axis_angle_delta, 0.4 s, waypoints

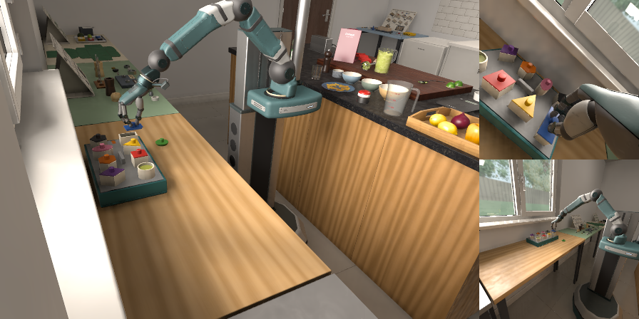R 78 -656 139, 2 0 -100, -2 -100 0, 8, tips 15 35 125, 24 58 126, 7 57 126. Base. Camera 1260 -914 643, -75 45 -48, 49 87 5

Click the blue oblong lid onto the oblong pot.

position: -1.9 -1.7 -2.1; rotation: -0.25 -0.12 -0.96 1.5; gripper: 0.0; thumb: 0.1 1.0 -0.3; index: -0.1 -0.5 -0.2; middle: 0.0 -0.4 -0.2
base: 0.0 0.0 0.0
